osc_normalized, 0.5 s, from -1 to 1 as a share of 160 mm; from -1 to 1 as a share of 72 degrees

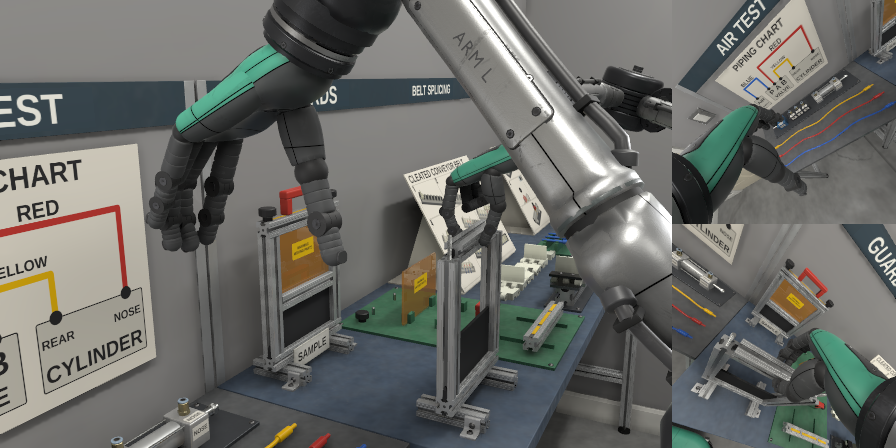R 407 -47 250, 4 -2 -100, 100 -1 4, 19, tips 14 28 124, 24 61 125, 7 62 125, -10 44 55, -22 42 51. L 381 460 359, 0 0 -100, -100 0 0, 96, tips 15 12 123, 21 -106 124, 4 -106 125, -13 -107 122, -28 -104 102. Base. Camera 105 806 465, 51 -83 -21, -85 -52 -2

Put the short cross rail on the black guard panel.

[0.002, -0.012, -0.082, 0.005, 0.001, 0.001, 0.92, 0.007, 0.001, -0.005, 0.000, 0.000, 0.000, 0.000, 0.000, 0.000, 0.000, 0.000, 0.000, 0.000, 0.000, 0.000, 0.000, 0.000, 0.000, 0.000, 0.000, 0.000, -1.00, 0.000, 0.000, 0.000, 0.000, 0.000, 0.000, 0.000, 0.000, 0.000, 0.000, 0.000, 0.000, 0.000, 0.000, 0.000, 0.000, 0.000, 0.000]
